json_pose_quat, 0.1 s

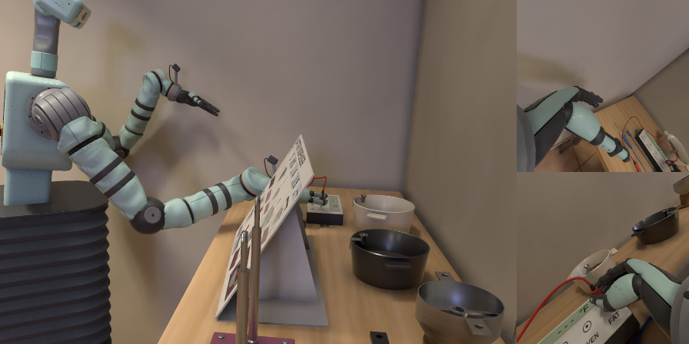R 703 -368 75, 95 17 -24, 16 -98 -6, 10, tips 14 27 104, 18 50 106, 4 50 105. L 555 109 273, 40 -86 -31, -79 -49 36, 81, tips 13 10 103, 18 -89 104, 3 -89 105. Base. Camera -43 -1411 438, 45 86 -23, 89 -46 4
{"right": {"position": [0.703, -0.368, 0.075], "rotation": [0.073, -0.787, -0.046, -0.611], "gripper": 0.010, "thumb": [0.014, 0.027, 0.104], "index": [0.018, 0.050, 0.106], "middle": [0.004, 0.050, 0.105]}, "left": {"position": [0.555, 0.109, 0.273], "rotation": [0.406, 0.752, -0.298, 0.426], "gripper": 0.081, "thumb": [0.013, 0.010, 0.103], "index": [0.018, -0.089, 0.104], "middle": [0.003, -0.089, 0.105]}, "base": [0.000, 0.000, 0.000]}

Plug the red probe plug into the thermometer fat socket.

{"right": {"position": [0.703, -0.368, 0.076], "gripper": 0.000, "thumb": [0.016, 0.039, 0.100], "index": [0.017, 0.042, 0.103], "middle": [0.003, 0.046, 0.104]}}
